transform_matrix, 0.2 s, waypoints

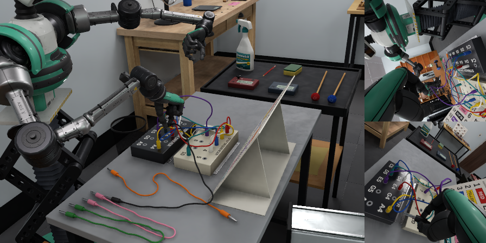R 461 -145 976, -3 1 -100, 60 80 -1, 2, tips 15 35 124, 16 58 125, 7 45 63, -10 42 56, -22 42 51. L 563 202 1074, 26 -86 -43, 95 30 -1, 8, tips 15 -30 124, 15 -63 125, 6 -43 74, -10 -40 66, -22 -39 59. Base. Camera 580 -1249 1550, -6 89 -46, 100 3 -7
right matrix: -0.803 0.595 -0.029 0.461 0.595 0.803 0.014 -0.145 0.032 -0.006 -0.999 0.976; gripper: 0.002; thumb: 0.015 0.035 0.124; index: 0.016 0.058 0.125; middle: 0.007 0.045 0.063; ring: -0.010 0.042 0.056; little: -0.022 0.042 0.051
left matrix: -0.139 0.955 0.264 0.563 0.409 0.298 -0.863 0.202 -0.902 -0.012 -0.432 1.074; gripper: 0.008; thumb: 0.015 -0.030 0.124; index: 0.015 -0.063 0.125; middle: 0.006 -0.043 0.074; ring: -0.010 -0.040 0.066; little: -0.022 -0.039 0.059
base: 0.000 0.000 0.000

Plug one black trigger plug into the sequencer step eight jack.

right matrix: -0.823 0.558 0.109 0.482 0.553 0.830 -0.076 -0.128 -0.133 -0.002 -0.991 0.987; gripper: 0.000; thumb: 0.016 0.049 0.119; index: 0.018 0.045 0.120; middle: 0.006 0.044 0.063
left matrix: -0.139 0.955 0.263 0.563 0.409 0.298 -0.863 0.202 -0.902 -0.012 -0.431 1.074; gripper: 0.009; thumb: 0.015 -0.029 0.125; index: 0.015 -0.063 0.126; ring: -0.010 -0.040 0.065; little: -0.021 -0.040 0.059
